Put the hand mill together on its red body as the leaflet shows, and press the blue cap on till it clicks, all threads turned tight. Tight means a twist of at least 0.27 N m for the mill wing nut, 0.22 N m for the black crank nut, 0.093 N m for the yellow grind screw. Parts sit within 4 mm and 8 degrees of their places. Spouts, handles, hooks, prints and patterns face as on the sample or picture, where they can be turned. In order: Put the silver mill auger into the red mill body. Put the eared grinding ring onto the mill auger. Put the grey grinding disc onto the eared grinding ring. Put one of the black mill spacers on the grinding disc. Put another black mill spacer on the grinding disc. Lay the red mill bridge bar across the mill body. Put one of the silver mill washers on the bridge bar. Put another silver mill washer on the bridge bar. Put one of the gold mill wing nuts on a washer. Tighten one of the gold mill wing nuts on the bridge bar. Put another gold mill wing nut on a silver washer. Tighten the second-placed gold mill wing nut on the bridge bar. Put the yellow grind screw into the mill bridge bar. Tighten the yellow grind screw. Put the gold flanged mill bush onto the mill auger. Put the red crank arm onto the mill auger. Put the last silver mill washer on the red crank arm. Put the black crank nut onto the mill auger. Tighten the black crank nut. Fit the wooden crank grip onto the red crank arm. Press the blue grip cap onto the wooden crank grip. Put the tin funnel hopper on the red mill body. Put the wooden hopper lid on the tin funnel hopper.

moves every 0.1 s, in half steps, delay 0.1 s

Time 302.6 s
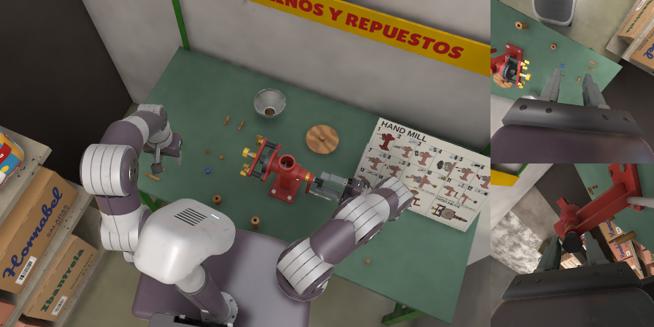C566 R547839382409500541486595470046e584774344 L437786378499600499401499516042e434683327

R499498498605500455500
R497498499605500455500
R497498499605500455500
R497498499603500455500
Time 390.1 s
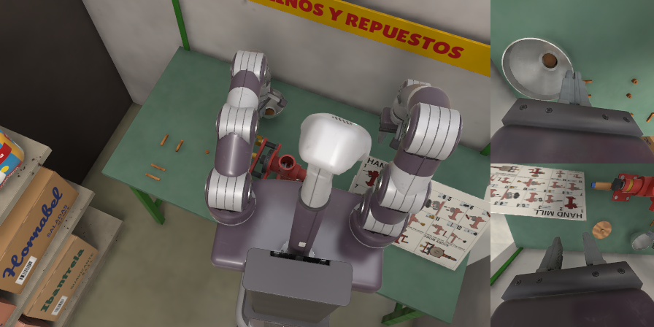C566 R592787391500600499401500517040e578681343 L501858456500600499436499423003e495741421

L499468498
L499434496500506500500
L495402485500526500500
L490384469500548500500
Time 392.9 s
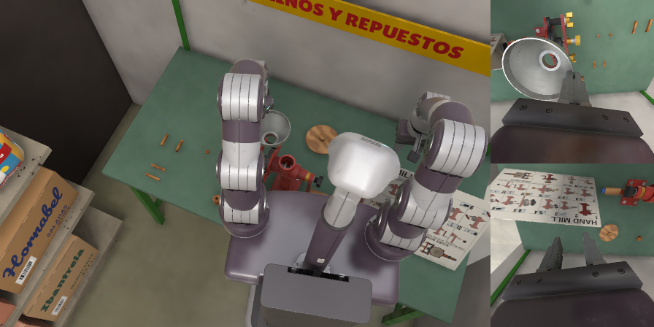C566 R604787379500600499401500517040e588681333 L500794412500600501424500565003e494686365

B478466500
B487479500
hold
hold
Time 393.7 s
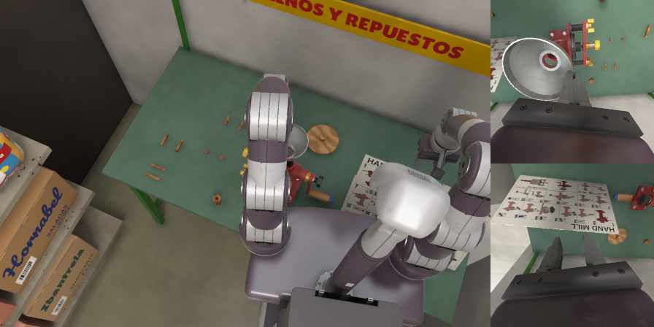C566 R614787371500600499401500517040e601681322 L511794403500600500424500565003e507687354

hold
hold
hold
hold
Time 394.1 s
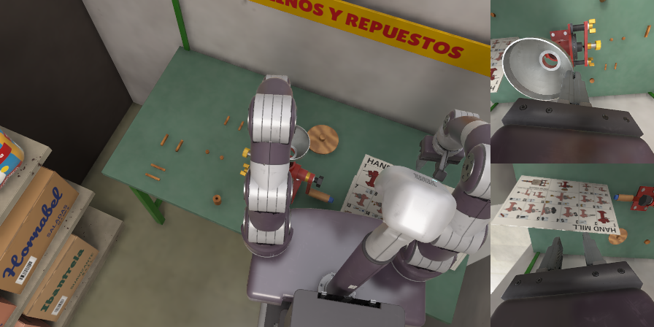C566 R615787370500600499401500517040e601681322 L511794403500600500424500565003e507687354

hold
hold
hold
L499510498504500499500
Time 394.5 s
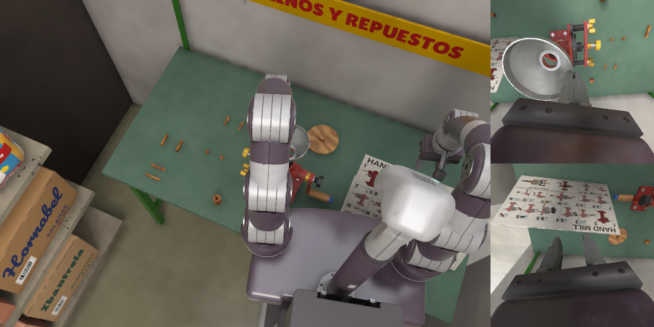C566 R615787370500600499401500517040e601681322 L511794403500600500424500565003e507687354

L499522498506500498500
L499532496502500499500
L498534494496500501500
L499524496
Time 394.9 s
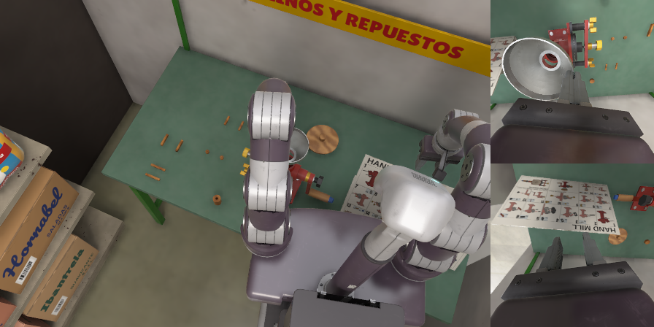C566 R615787370500600499401500517040e601681322 L511799402500600502424499565003e507688356

L501508497497500499500
hold
hold
hold
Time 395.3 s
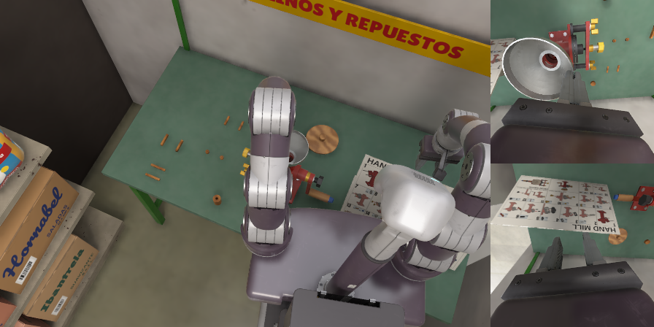C566 R615787370500600499401500517040e601681322 L511802402500600500424500565003e508690359

L499502498
L499506498
L499508498
L499508498
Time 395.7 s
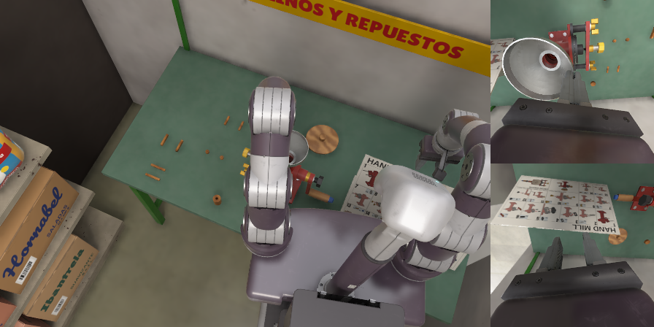C566 R615787370500600499401500517040e601681322 L511803402500600500424500565003e508690360

L499510498
L499510496
L499508496
L501508497
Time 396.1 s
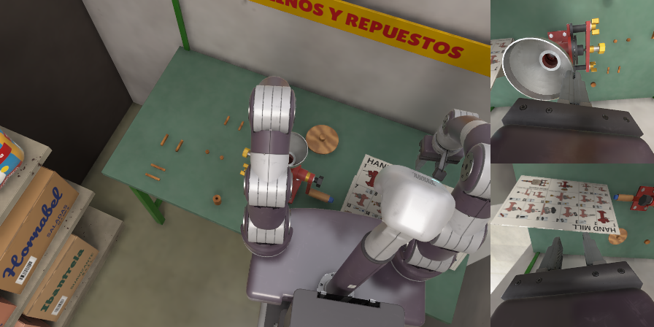C566 R615787370500600499401500517040e601681322 L511805402500600500424500565003e508691362

L501508497
L499498498
hold
hold
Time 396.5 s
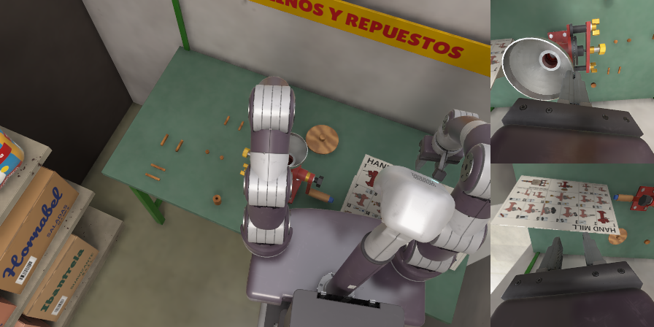C566 R615787370500600499401500517040e601681322 L511806402500600500424500565003e508692363

hold
hold
hold
hold
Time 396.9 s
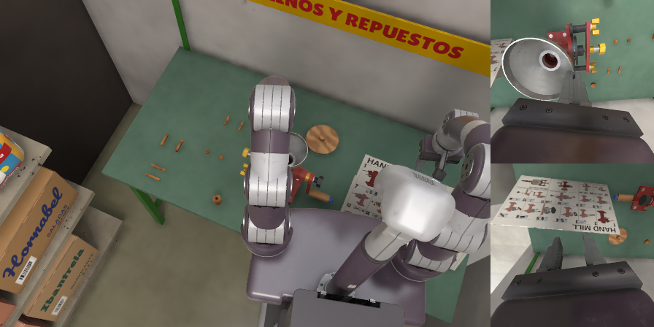C566 R615787370500600499401500517040e601681322 L511806402500600500424500565003e508692362

hold
hold
hold
L501496497
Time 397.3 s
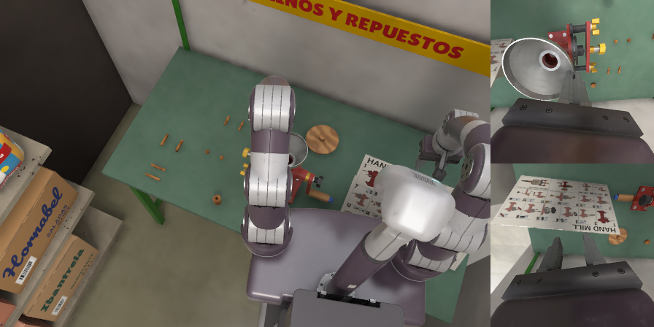C566 R615787370500600499401500517040e601681322 L511806402500600500424500565003e508692362

hold
L501494497
L501500497
L501506497
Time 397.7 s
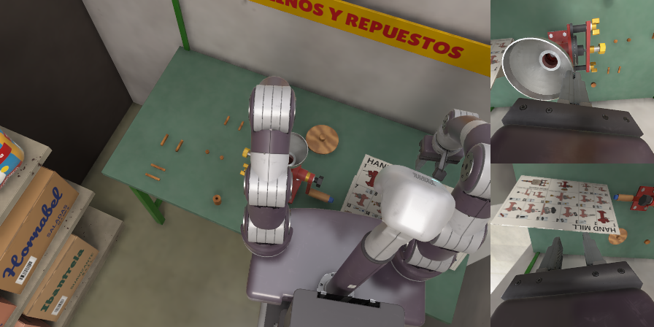C566 R615787370500600499401500517040e601681322 L511805402500600500424500565003e508691362

L499508498
L499498498
hold
hold
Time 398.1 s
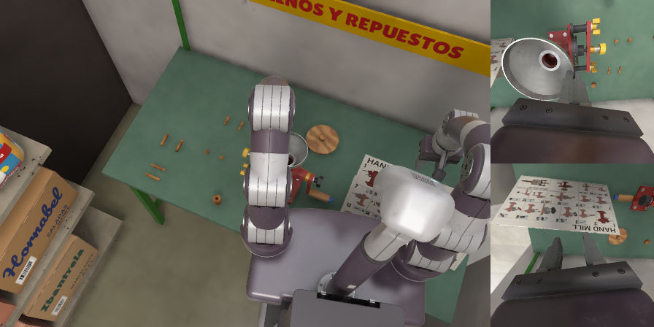C566 R615787370500600499401500517040e601681322 L511806402501600500424500565003e508692363

hold
hold
hold
hold
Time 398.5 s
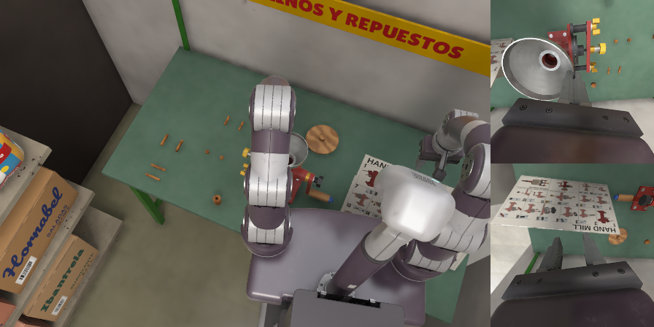C566 R615787370500600499401500517040e601681322 L511806402500600500424500565003e508692362

hold
hold
hold
hold
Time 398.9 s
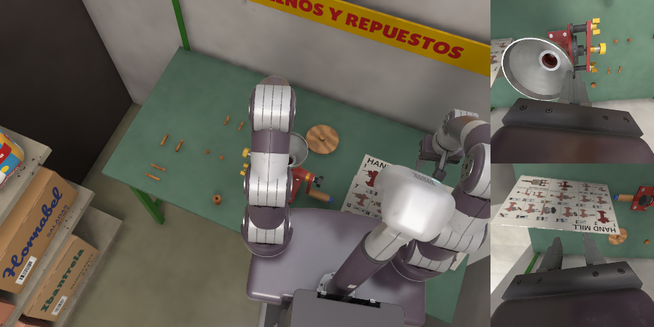C566 R615787370500600499401500517040e601681322 L511806402500600500424500565003e508692362

L499496496
L499494496
L499498498
L501504497
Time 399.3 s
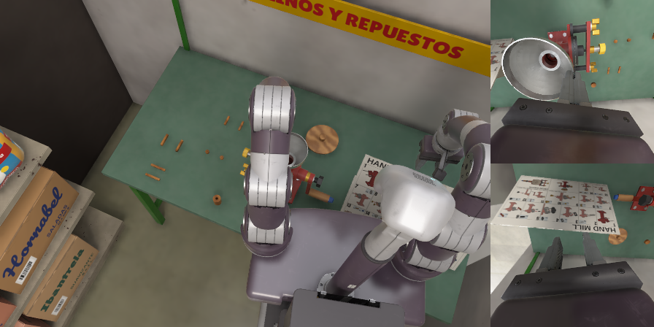C566 R615787370500600499401500517040e601681322 L511805402500600500424500565003e508691362

L501510497
L499510498
L499508498
L499508498
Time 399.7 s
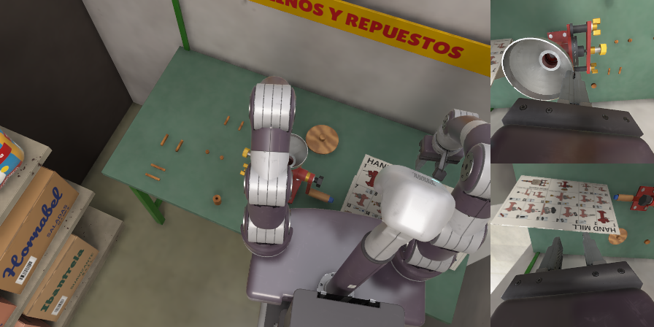C566 R615787370500600499401500517040e601681322 L511808402500600500424500565003e508692364

L501508497
L501508497
hold
L499502498500500500515
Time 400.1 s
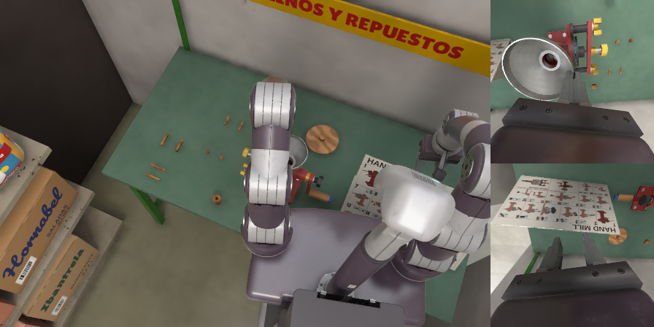C566 R615787370500600499401500517040e601681322 L511810402500600500424500565003e508693365

hold
hold
hold
hold
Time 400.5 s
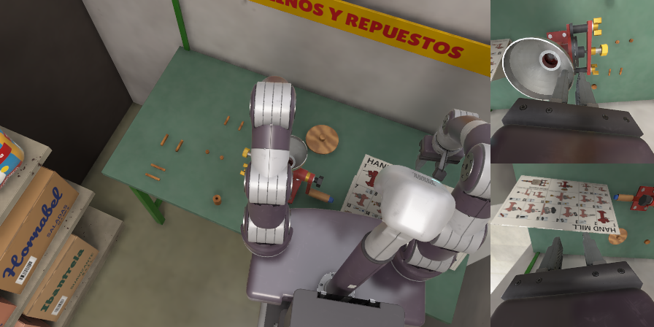C566 R615787370500600499401500517040e601681322 L511810402500600500424500565018e508694365

hold
hold
hold
L499492498500500500526
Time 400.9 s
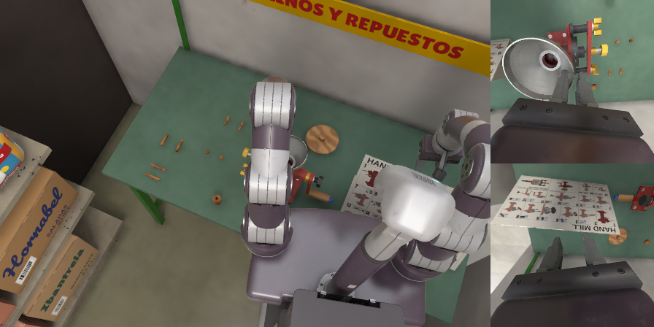C566 R615787370500600499401500517040e601681322 L511810402500600500424500565018e508694365

L499468498
L502442499
L510434505508494500500
L520444517512488498500
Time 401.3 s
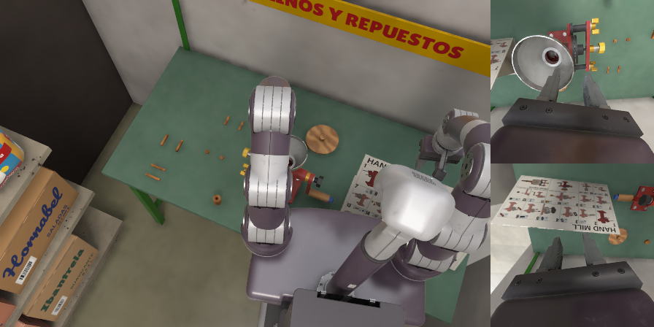C566 R615787370500600499401500517040e601681322 L511802402500600501423500564044e508691361

L540474534510482497500
L559506549501480497500
L571540560495478497500
L576564562493476498500
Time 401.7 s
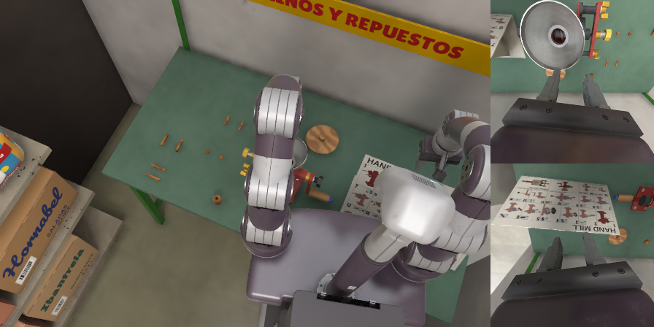C566 R615787370500600499401500517040e601681322 L521799410501600505416498554044e511690359

L575580560494476500500
L572586555494478500500
L566592551494480500500
L563598547496480501500
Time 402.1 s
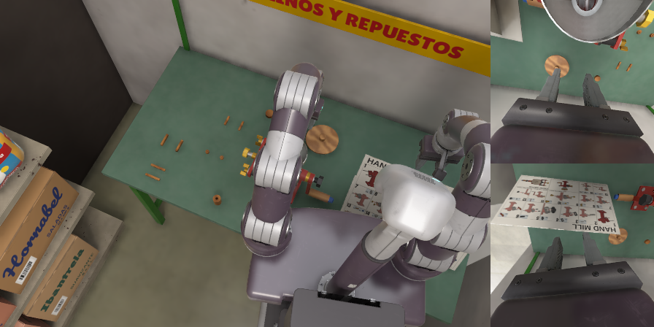C566 R615787370500600499401500517040e601681322 L536816423499600499408500539044e521704377

L560602546500480500500
L557606543502480499500
L552608540502482499500
L549610535504484499500
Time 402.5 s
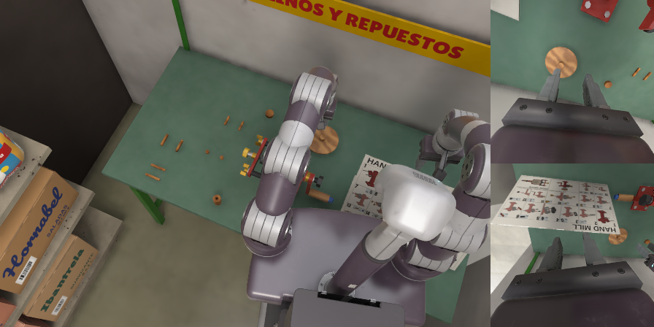C566 R615787370500600499401500517040e601681322 L549837432498600497403499525044e531724390

L541608529506488498500
L534602521506490498500
L521580512
L510558505
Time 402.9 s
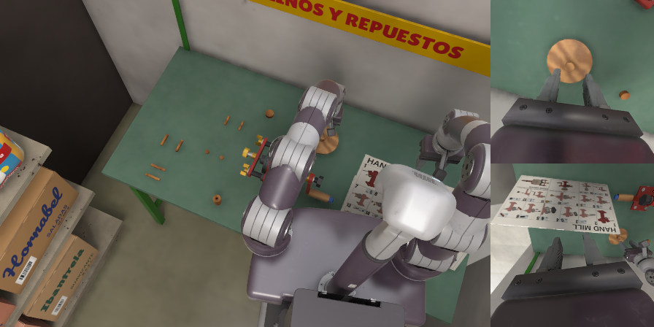C566 R615787370500600499401500517040e601681322 L557859438498600499401498517044e538747396

L503530501
L499510498501502497500
hold
hold
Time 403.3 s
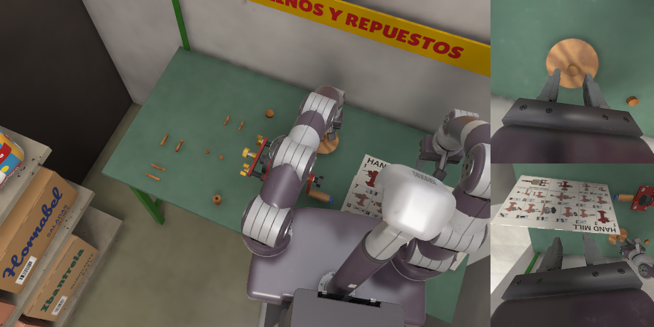C566 R615787370500600499401500517040e601681322 L558864439499600499401499517044e539755397

hold
hold
L498498501
hold
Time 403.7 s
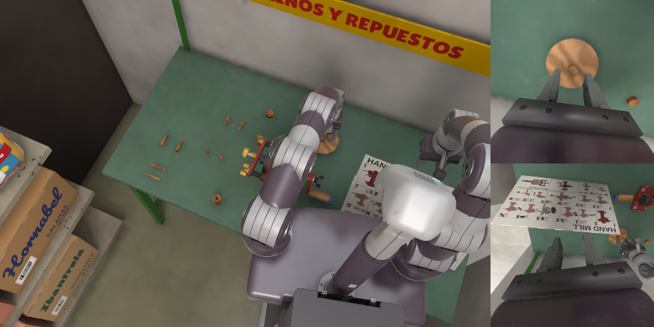C566 R615787370500600499401500517040e601681322 L558864439499600499402499517044e539755397

hold
hold
hold
hold
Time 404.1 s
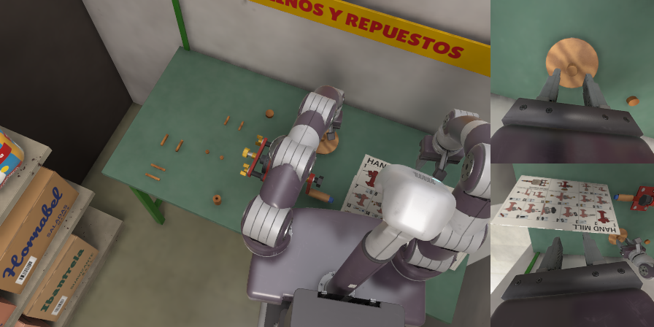C566 R615787370500600499401500517040e601681322 L558864439499600499401499517044e538755397

hold
hold
hold
hold
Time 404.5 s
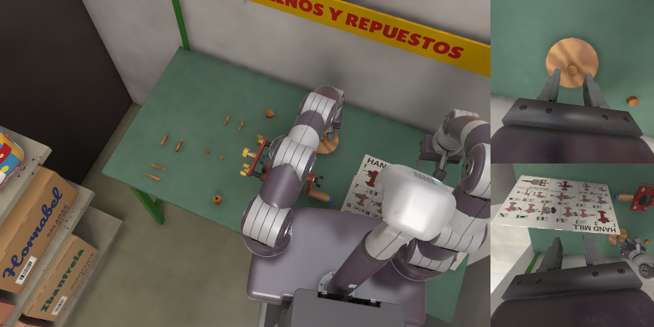C566 R615787370500600499401500517040e601681322 L558864439499600499401499517044e538755397

hold
L497516499
L499532496
L499536496
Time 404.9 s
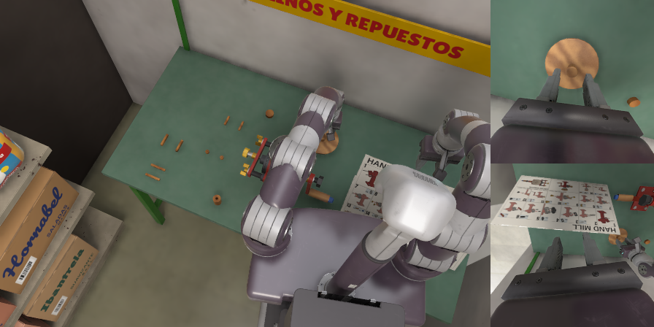C566 R615787370500600499401500517040e601681322 L558867439499600499401499517044e538756397

L499530498
L499526498
L499524498
L499514498
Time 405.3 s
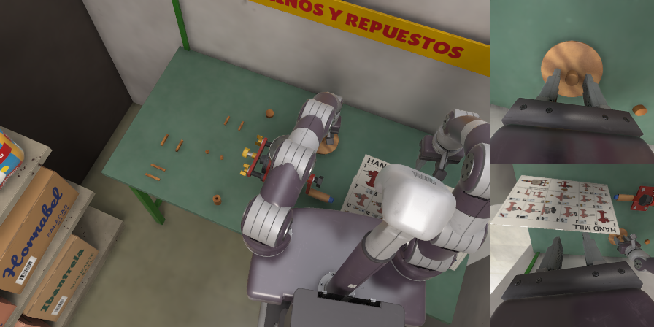C566 R615787370500600499401500517040e601681322 L558873439499600499401499517044e539763397

hold
hold
L497498499500500500460
L498498501500500500460
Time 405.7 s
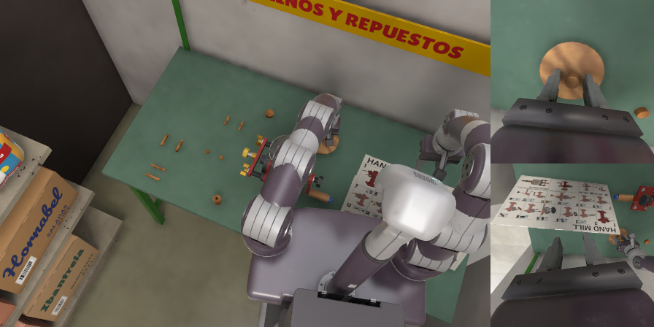C566 R615787370500600499401500517040e601681322 L558875438499600499402499517039e539765397

L500498500500500500476
hold
hold
hold
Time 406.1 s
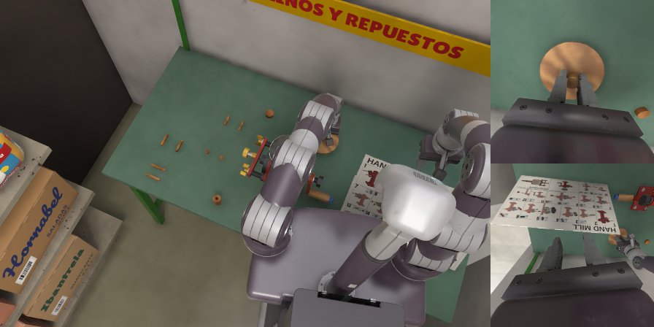C566 R615787370500600499401500517040e601681322 L558875439499600499401499517023e539766397

hold
hold
hold
hold
